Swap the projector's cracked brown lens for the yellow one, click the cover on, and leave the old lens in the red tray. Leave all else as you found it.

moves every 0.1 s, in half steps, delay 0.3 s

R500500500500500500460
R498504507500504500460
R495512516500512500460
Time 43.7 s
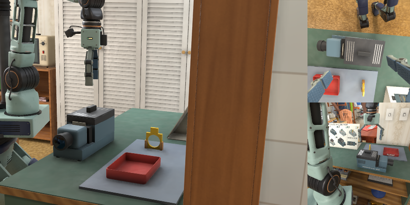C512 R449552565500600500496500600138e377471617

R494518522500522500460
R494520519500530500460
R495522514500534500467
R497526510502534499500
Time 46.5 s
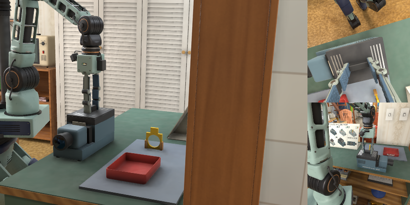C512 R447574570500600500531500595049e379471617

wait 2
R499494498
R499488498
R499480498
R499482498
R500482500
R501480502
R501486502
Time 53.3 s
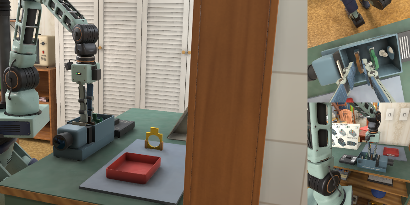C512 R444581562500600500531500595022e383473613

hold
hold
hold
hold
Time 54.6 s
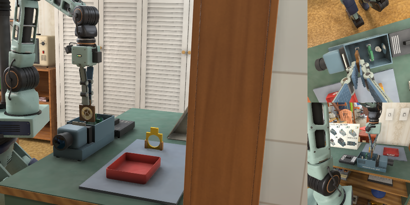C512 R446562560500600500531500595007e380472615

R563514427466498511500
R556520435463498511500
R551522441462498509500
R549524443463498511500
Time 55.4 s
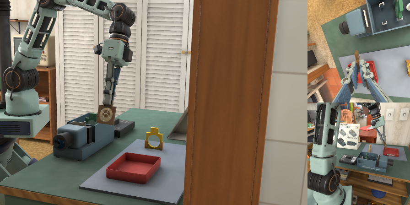C512 R470562532486590459527543586007e408483609

R563544430470498507500
R561548434479498506500
R552550443
R534546459494498499500
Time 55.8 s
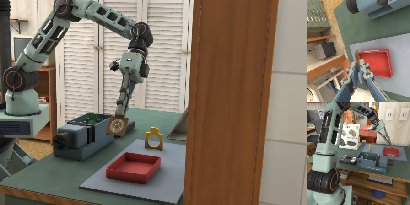C512 R482570519480576438522566572007e425496608

R520538477
R508522491
R502508496500498500500
R500502500
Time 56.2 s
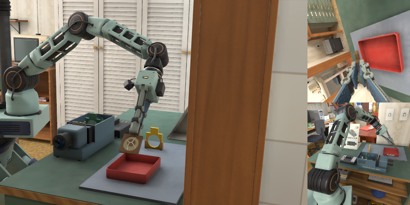C512 R491580508479571432521571568007e435508602

hold
hold
hold
R495522504500502500500
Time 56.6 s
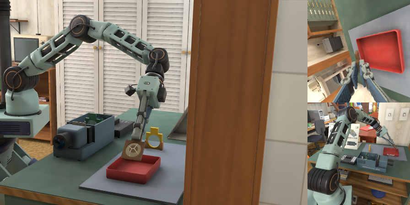C512 R492582507480571432520571568007e435508602

R491542504
R494550502
R497544502
R498534501
R500524500500500500540
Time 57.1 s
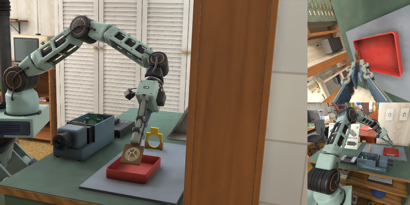C512 R491588508479570432521571567007e436510603

R500510500500500500540
R500502500500500500540
R500500500500500500540
R500500500502500499540
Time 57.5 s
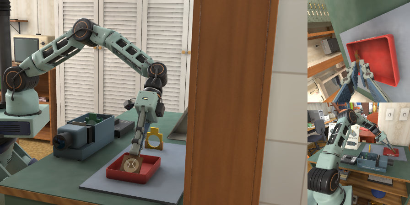C512 R491595508479570432521571567010e438512603

hold
hold
hold
hold
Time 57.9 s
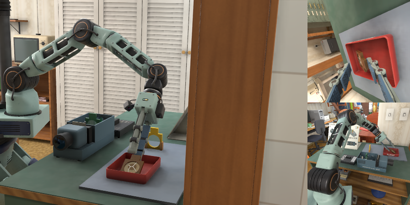C512 R491595508479571432521571568061e437512602

hold
R504486512
R507470522
R508454524
R506444521
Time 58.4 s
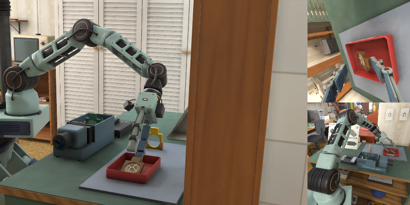C512 R490594508479571433521571568066e437511603

R509434531
R512432549504500499500
R517452562518500497500
R518474567530502493464
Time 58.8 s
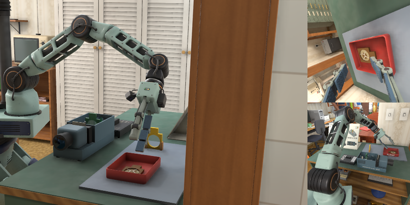C512 R492583514479571433521571568066e434506606

R516492558534502489500
R515498554534500489500
R513500548536500491500
R512500546537500489500
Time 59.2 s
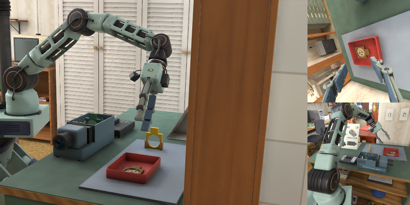C512 R496574527483581444524559577062e430501606

R512500546536500488500
R513500548534500489500
R516504551534500489500
R514508555536500491500
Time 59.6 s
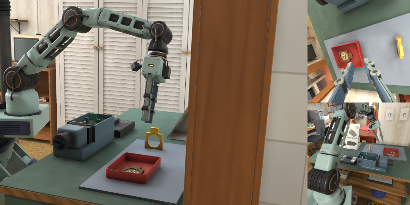C512 R498574538490594467528534590030e427499600

R515512564530500493500
R519522568522500493500
R515530554512500496500
R507530530
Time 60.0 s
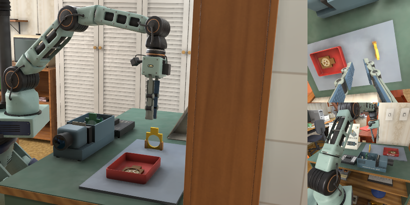C512 R502574549497600492529508595030e425500596

R500518510502500499500
R498506501
R499500498
hold
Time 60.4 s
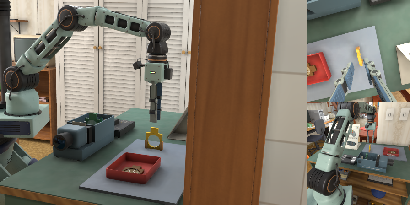C512 R504580559499600500529501596030e425499598

R500502500500500500492
R497518500
R497536500500502500500
R499542498
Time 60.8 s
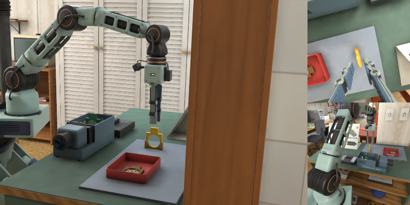C512 R504581559500600500529500596030e425499597

R500536500
R498520501
hold
hold
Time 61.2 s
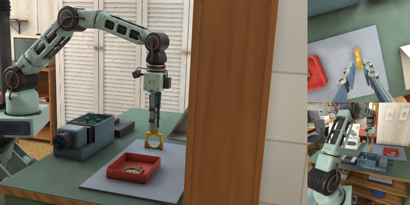C512 R504589559500600500530500595022e426500597

R500500500500500500478
hold
hold
hold
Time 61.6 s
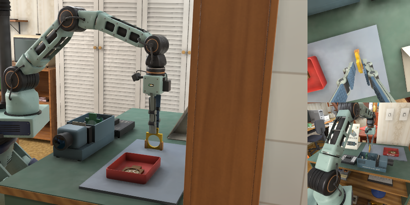C512 R504589559500600500530500595022e426500597

hold
hold
hold
hold
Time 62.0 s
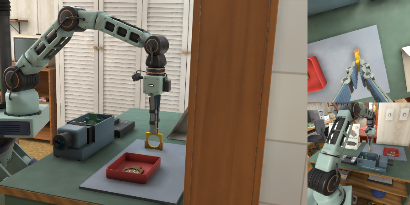C512 R504589559500600500530500595007e426500597

R500476500
R500452500
R494436499
R483434500
R454434502
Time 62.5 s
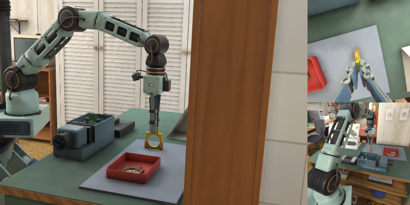C512 R504586559500600500530500595007e425499597

R425438504
R410446503
R404454505
R401460505501502502500
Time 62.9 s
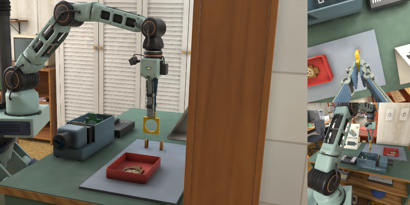C512 R497572559500600500530500595007e415489600

R401462505
R399468506502502503500
R399474506
R398486504
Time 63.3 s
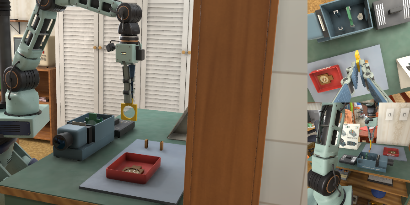C512 R476562560501600499531500595007e397478607

R401500505500502503500
R425526504
R451546502
R477548500
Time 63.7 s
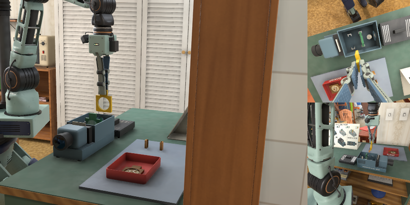C512 R453557561501600500531500595007e380472614

R493536500
R500520500
hold
R500500500
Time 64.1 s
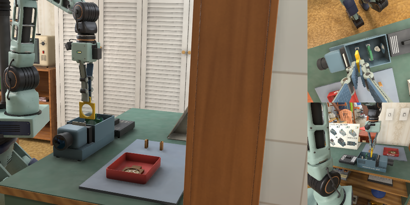C512 R444566562500600500532500595007e378471615

hold
hold
R500502500
R500506500
R500510500
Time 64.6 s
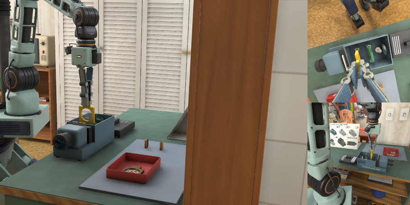C512 R444567562500600500532501595007e378471615

R500510500
R500508500
R500508500
R500508500
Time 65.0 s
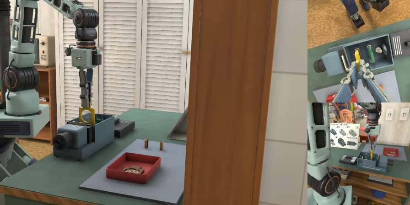C512 R444569562499600500532500595007e379471615

R501508502
hold
hold
hold
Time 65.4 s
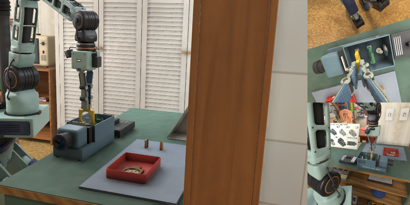C512 R444571562499600500532500595007e379472615

R500518500
R500536500
R500542497
R502538499
R500528500
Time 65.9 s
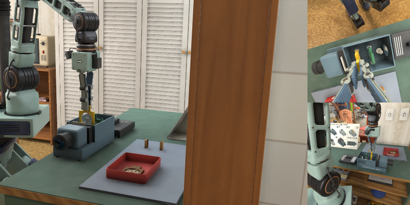C512 R444574562499600500532501595007e380472614

R500520500
hold
R502508499
hold
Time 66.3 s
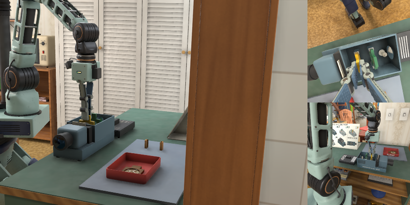C512 R444581562500600500532500595007e382472613

hold
R502504499500500500511
R502500499500500500517
hold
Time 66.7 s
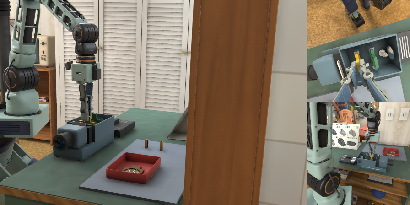C512 R444581562500600500532500595007e382472613

hold
hold
R498496501
R498478501
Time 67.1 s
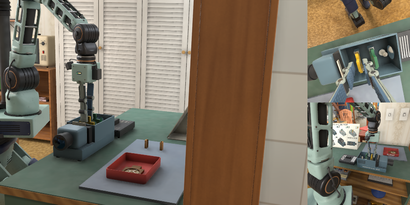C512 R444581562500600500532500595024e382473613

R501460504
R510450527
R521452552
R528472574
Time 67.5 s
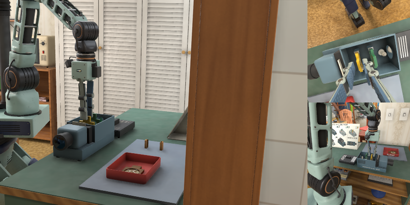C512 R444576562500600500532500595024e380472614

R534492585500500500540
R536506591503500500540
R534510592503500500540
R533516590500500500540
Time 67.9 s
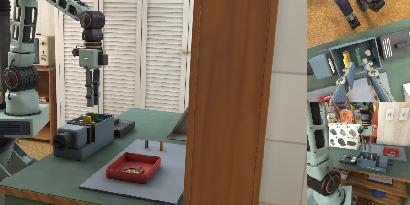C512 R450570577500600499532501595025e377471619

R535518589
R535526586
R531536581
R526550571
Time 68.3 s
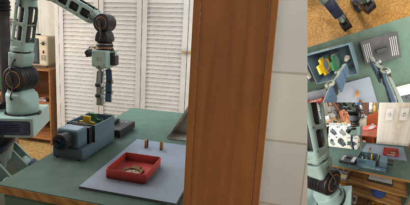C512 R458573597500600499532501595074e378471621

R521556554
R513550530
R504536512
R500520503
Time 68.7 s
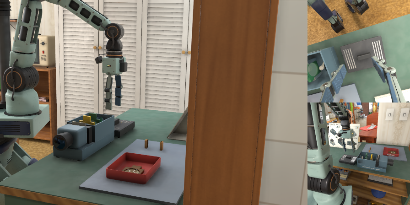C512 R464583613499600499532501595074e385472621

hold
R500500500
hold
R500502500500500500490
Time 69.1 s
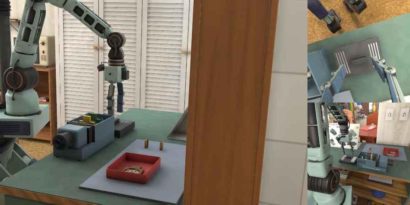C512 R464588615500600500532501595074e388473621

R500520500
R499538498
R499544498500498500500
R500536500e520506487
R500522500e512504489
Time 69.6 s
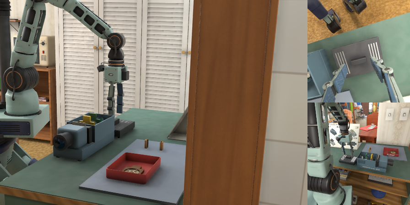C512 R464591615500600500532500595064e390474620

hold
hold
R500498500502500499460
R500500500500500500460
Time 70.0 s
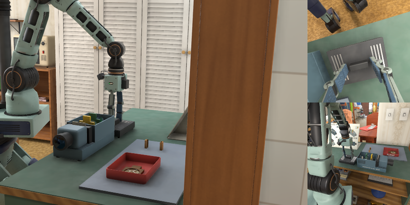C512 R464598614500600500531500595064e393475619

R500500500500500500460
R500500500500500500460
R500500500500500500490
R500500500500500500490
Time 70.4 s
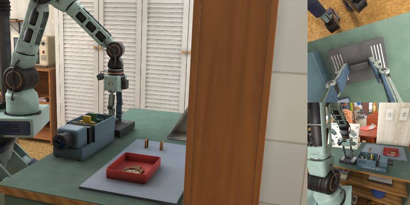C512 R464598614500600500531500595050e393475619

R500500500500500500490
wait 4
R502480499
R502454499
R500430500
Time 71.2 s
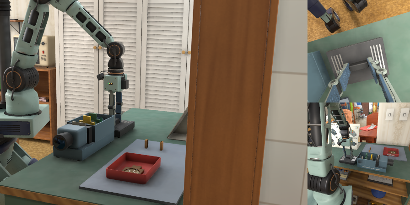C512 R464598614500600500531500595049e393475619

R500414500
R499404496
R496406488
R486418465
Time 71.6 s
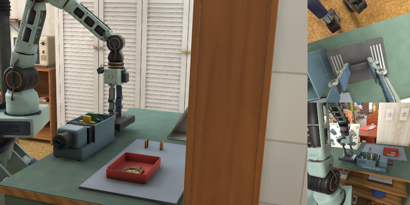C512 R464586614500600500531500595049e385472621

R475434441
R468456421
R468474414
R467484410
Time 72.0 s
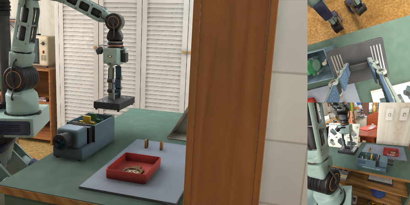C512 R462567609500600500531500595049e377471622

R463488408500502500500
R463496408
R466504413
R473522430
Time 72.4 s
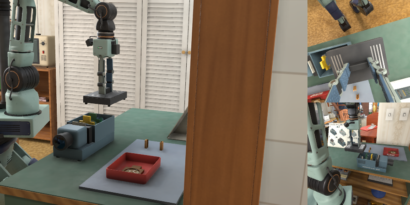C512 R455561589500600500531500595049e374470621

R481536452
R489538476
R496532491
R500518500
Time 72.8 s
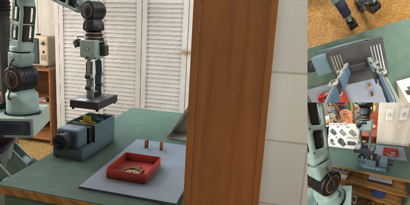C512 R448564572500600501532499595049e376471618

hold
hold
hold
R500508500
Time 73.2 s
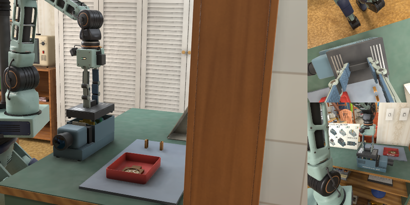C512 R447570570500600500532500595049e377471617

R500516500
R500518500
R500516500
R500516500
R498516501
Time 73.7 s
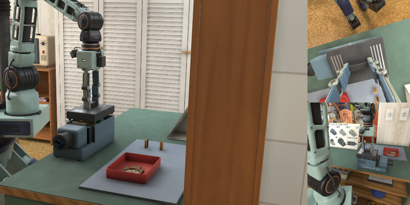C512 R447572570500600500532500595049e378471617

R500518500
R500522500
R500526500
R499526498
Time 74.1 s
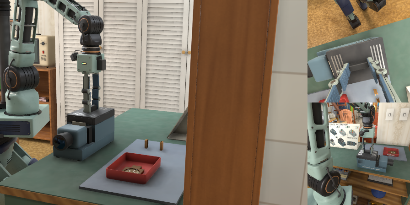C512 R447574570500600500532500595049e378471616

R499528498
hold
hold
hold
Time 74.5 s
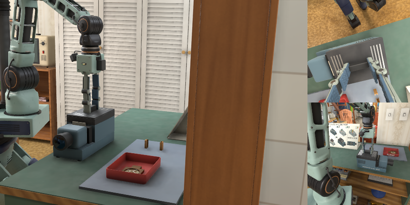C512 R447574570501600500532500595049e378471616

R499516498
R499506498
R499500498
R499494498
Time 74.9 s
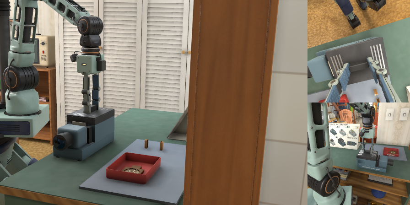C512 R447575570501600500532500595049e378471616

hold
hold
R499496498500498500511
R499498498500498500517
